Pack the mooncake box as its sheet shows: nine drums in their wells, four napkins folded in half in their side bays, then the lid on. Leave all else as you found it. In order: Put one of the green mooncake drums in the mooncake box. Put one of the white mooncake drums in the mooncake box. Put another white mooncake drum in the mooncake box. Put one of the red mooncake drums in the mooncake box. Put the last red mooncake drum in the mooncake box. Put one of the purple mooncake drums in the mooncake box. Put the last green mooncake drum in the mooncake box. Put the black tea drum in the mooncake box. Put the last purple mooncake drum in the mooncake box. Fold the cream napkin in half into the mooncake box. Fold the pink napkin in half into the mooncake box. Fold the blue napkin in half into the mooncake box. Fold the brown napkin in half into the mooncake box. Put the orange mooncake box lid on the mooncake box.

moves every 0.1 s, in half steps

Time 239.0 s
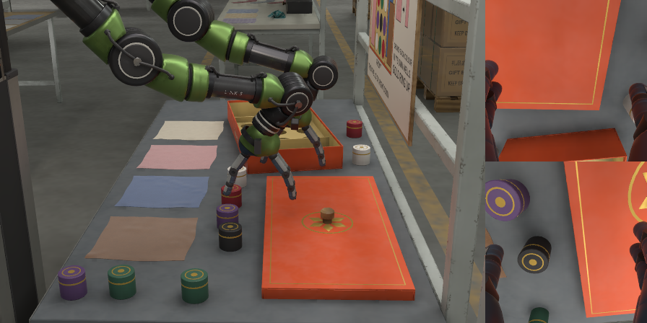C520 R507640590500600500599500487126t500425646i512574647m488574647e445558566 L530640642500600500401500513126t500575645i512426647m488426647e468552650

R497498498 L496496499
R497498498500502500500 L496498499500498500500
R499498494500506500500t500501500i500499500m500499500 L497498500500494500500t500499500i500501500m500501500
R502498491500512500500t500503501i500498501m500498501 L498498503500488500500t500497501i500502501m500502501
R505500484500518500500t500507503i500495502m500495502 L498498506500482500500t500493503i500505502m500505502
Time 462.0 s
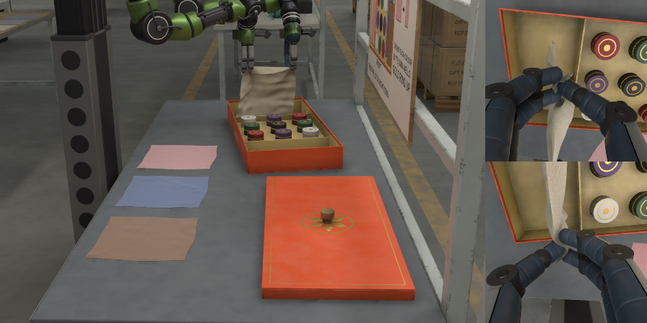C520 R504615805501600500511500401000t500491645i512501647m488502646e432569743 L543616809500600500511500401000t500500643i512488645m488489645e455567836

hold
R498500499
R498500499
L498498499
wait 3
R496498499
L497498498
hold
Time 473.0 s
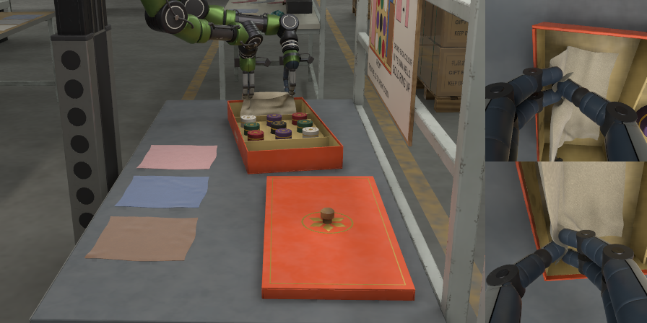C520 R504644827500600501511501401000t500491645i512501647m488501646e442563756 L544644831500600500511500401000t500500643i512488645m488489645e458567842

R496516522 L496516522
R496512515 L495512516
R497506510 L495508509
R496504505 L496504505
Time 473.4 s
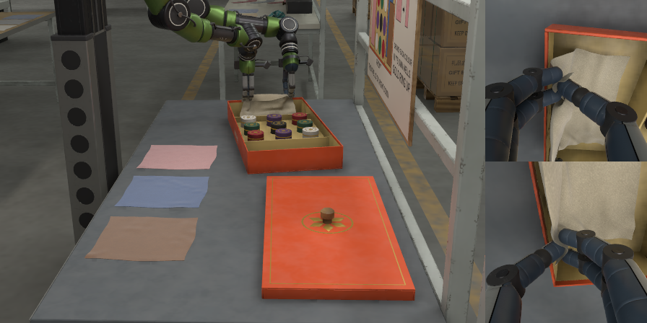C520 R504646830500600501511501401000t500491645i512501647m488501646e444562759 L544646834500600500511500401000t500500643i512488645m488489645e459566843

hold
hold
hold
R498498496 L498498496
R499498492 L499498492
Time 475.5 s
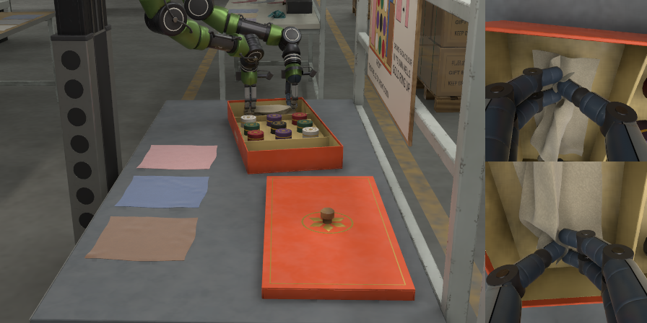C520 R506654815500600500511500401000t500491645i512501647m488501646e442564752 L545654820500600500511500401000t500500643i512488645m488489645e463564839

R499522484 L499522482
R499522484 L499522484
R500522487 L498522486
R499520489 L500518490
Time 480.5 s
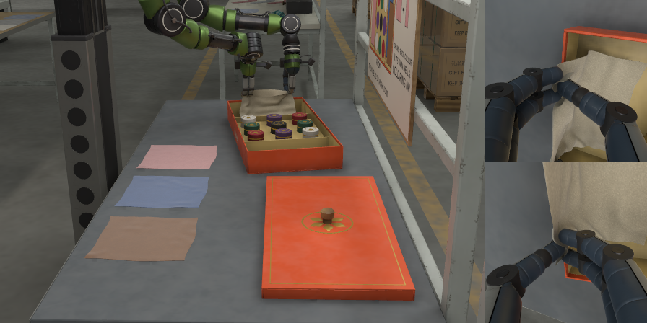C520 R504643831497596529511529405000t500491645i512501647m488501646e441565751 L544643835497595530510530405000t500500643i512488645m488489645e458566839

R502466468484502498500 L500466470484500498500
R502462464481500498500 L501460466481500498500
R502460461480500497500 L501458463481500498500
R504458462481500498500 L502456461481500498500
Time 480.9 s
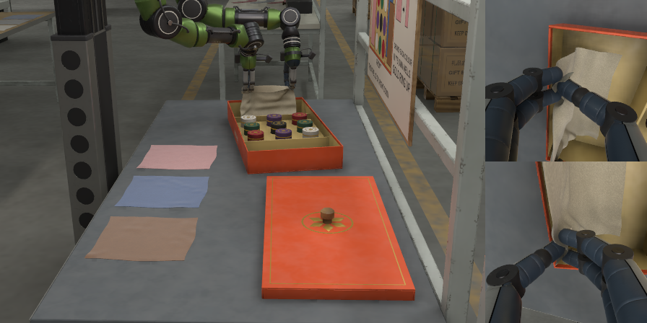C520 R505637825498598520511520403000t500491645i512501647m488501646e438566749 L544637829498598520511520403000t500500643i512488645m488489645e457567839

R502456461481500498500 L502456461481500498500
R502456461483500499500 L502456461483500499500
R501456460484500498500 L502456461486500499500
R502454461486500499500 L503454460486500499500
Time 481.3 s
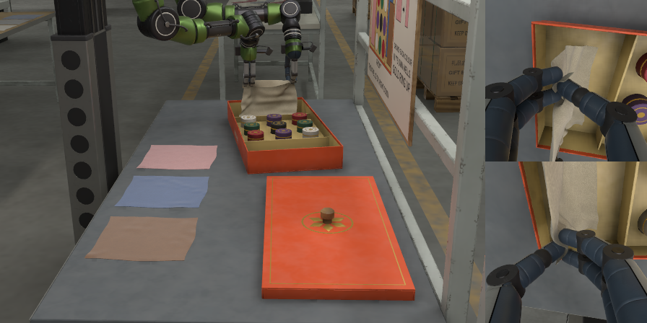C520 R505630819499599511511511401000t500491645i512501647m488501646e437567748 L545630823499599511511511401000t500500643i512488645m488489645e457567839

R502454461487500497500 L503454460486500499500
R502456461487500497500 L502456461487500500500
R502458461488500499500 L502458461488500499500
R501460463490500500500 L501460463491500498500
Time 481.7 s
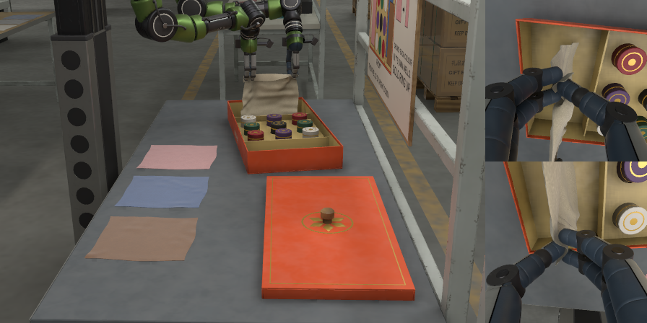C520 R506623813500600504511504401000t500491645i512501647m488501646e435568746 L546623817499600504511504401000t500500643i512488645m488489645e457567838

R502462464490500500500 L501462463491500498500
R501468466 L501466466
R501472466 L500470467496500499500
R502478468 L502476468
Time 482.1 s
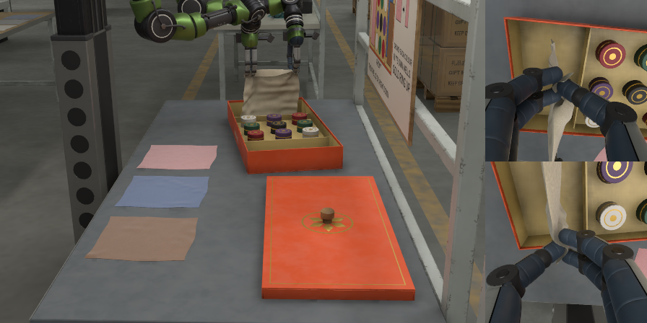C520 R507618807500600500511500401000t500491645i512501647m488501646e435568745 L546618811500600501511501401000t500500643i512488645m488489645e458567837

R500480470 L500482470497500500500
R499486472 L500486470
R501490473 L501490473
R500494474 L500494474
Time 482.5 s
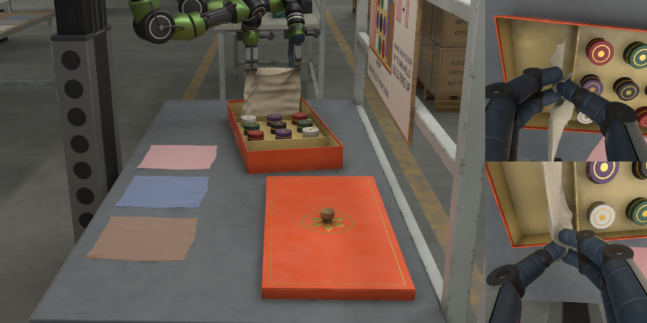C520 R507616803500600500511500401000t500491645i512501647m488501646e434569743 L546616807500600500511500401000t500499642i512488645m488489645e459566836

R501496476 L500496477
R500498480 L500498480
R499500484 L501498483
R499500489 L500500487
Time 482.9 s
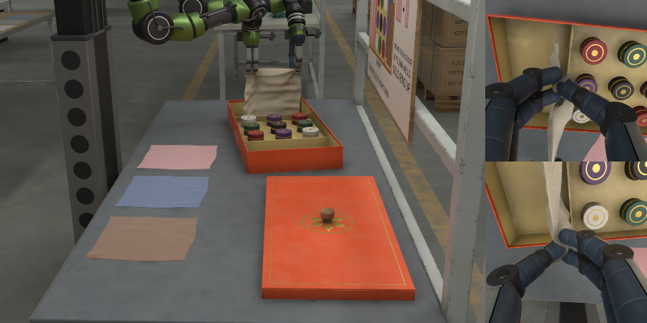C520 R507616800500600500511500401000t500491645i512501647m488501646e433569742 L547616804500600500511500401000t500499642i512488645m488489645e459566835

R499500492 L499500492
R498500493498500499500
R498500496
hold
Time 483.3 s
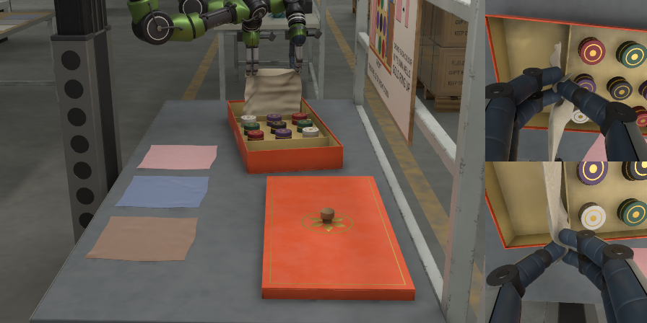C520 R508616799500600500511500401000t500491645i512501647m488501646e433569742 L547616803500600500511500401000t500499642i512488645m488489645e460566834

hold
hold
hold
hold
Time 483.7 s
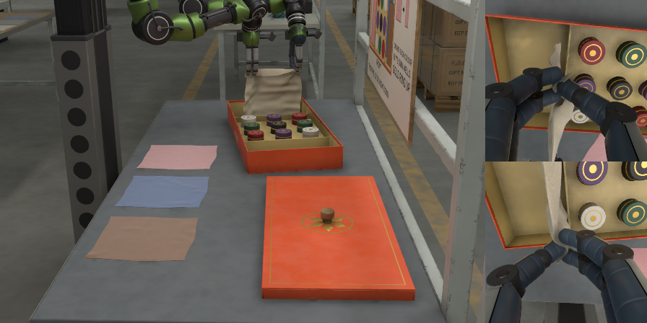C520 R508616799500600500511500401000t500491645i512501647m488501646e433569742 L547616803500600500511500401000t500499642i512488645m488489645e460566834

hold
hold
hold
hold
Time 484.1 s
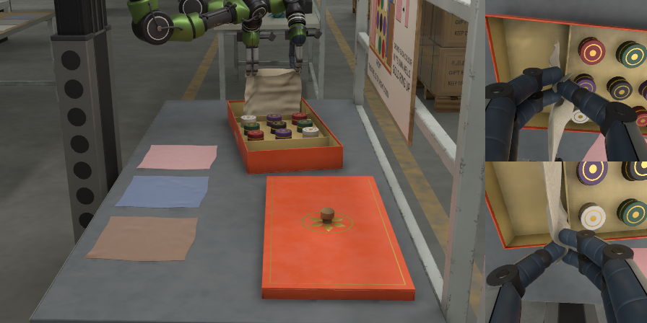C520 R508616799500600500511500401000t500491645i512501647m488501646e433569742 L547616803500600500511500401000t500499642i512488645m488489645e460566835

hold
R498500499 L497500498
R497502498 L498502496
R498506496 L499504494
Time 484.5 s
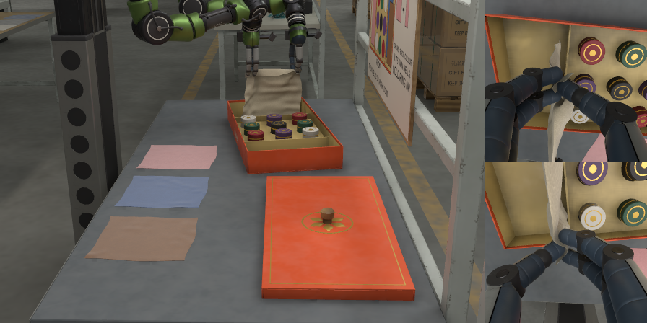C520 R508617799500600500511500401000t500491645i512501647m488501646e433569742 L547617803500600500511500401000t500499642i512488645m488489645e460566834

R498508493 L499508494501500498500
R499512492 L498512493
R499516492 L498514493
R499516494 L498516493
